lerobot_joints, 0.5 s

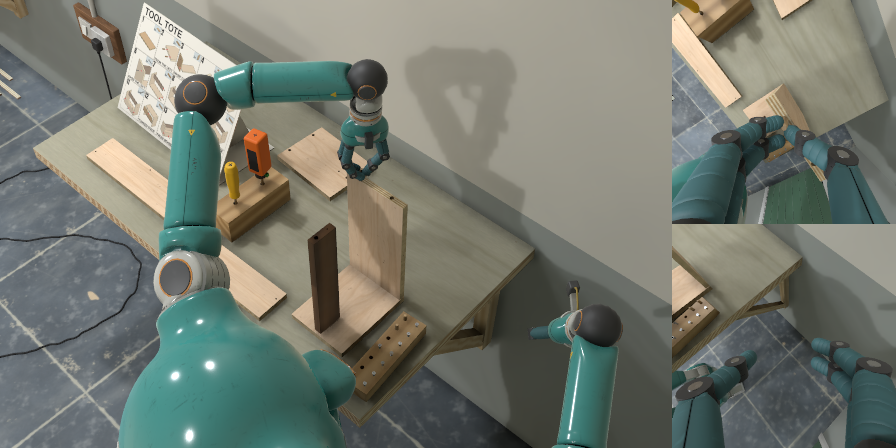R joints 77 47 -47 80 -90 76 -110, 586 -94 215, 22 49 -85, 91 -42 -1, 60, tips 0 -39 146, 12 38 147, -12 38 147. L joints 131 82 -109 94 -62 95 13, 431 344 345, -2 5 -100, 94 -33 -4, 0, tips 0 9 145, 12 -8 146, -12 -5 146. Torso joints 486. Base. Camera -202 -713 1605, 31 58 -76, 86 -50 -3
{"right_j1.pos": 77.2, "right_j2.pos": 47.4, "right_j3.pos": -47.3, "right_j4.pos": 80.1, "right_j5.pos": -89.7, "right_j6.pos": 75.6, "right_j7.pos": -110.5, "right_grip.pos": 48, "right_thumb_x.pos": 0.0, "right_thumb_y.pos": -39.0, "right_thumb_z.pos": 146.0, "right_index_x.pos": 11.5, "right_index_y.pos": 38.1, "right_index_z.pos": 146.7, "right_middle_x.pos": -11.5, "right_middle_y.pos": 38.0, "right_middle_z.pos": 146.7, "left_j1.pos": 131.1, "left_j2.pos": 81.9, "left_j3.pos": -108.8, "left_j4.pos": 94.1, "left_j5.pos": -61.9, "left_j6.pos": 95.0, "left_j7.pos": 13.1, "left_grip.pos": 0, "left_thumb_x.pos": 0.0, "left_thumb_y.pos": 8.6, "left_thumb_z.pos": 145.2, "left_index_x.pos": 11.5, "left_index_y.pos": -8.4, "left_index_z.pos": 146.4, "left_middle_x.pos": -11.5, "left_middle_y.pos": -5.3, "left_middle_z.pos": 145.8, "t1.pos": 486.0, "forward.pos": 0.0, "left.pos": 0.0, "turn_left.pos": 0.0}

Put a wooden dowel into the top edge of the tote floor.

{"right_j1.pos": 77.3, "right_j2.pos": 47.5, "right_j3.pos": -47.3, "right_j4.pos": 80.2, "right_j5.pos": -89.7, "right_j6.pos": 75.7, "right_j7.pos": -110.4, "right_grip.pos": 48, "right_thumb_x.pos": 0.0, "right_thumb_y.pos": -39.3, "right_thumb_z.pos": 146.0, "right_index_x.pos": 11.5, "right_index_y.pos": 38.2, "right_index_z.pos": 146.9, "right_middle_x.pos": -11.5, "right_middle_y.pos": 37.9, "right_middle_z.pos": 147.0, "left_j1.pos": 131.5, "left_j2.pos": 82.0, "left_j3.pos": -109.5, "left_j4.pos": 94.6, "left_j5.pos": -61.9, "left_j6.pos": 94.5, "left_j7.pos": 13.2, "left_grip.pos": 0, "left_thumb_x.pos": 0.0, "left_thumb_y.pos": 4.9, "left_thumb_z.pos": 143.6, "left_index_x.pos": 11.5, "left_index_y.pos": -3.5, "left_index_z.pos": 144.7, "left_middle_x.pos": -11.5, "left_middle_y.pos": -5.8, "left_middle_z.pos": 145.7, "t1.pos": 485.6, "forward.pos": 0.0, "left.pos": 0.2, "turn_left.pos": 0.0}
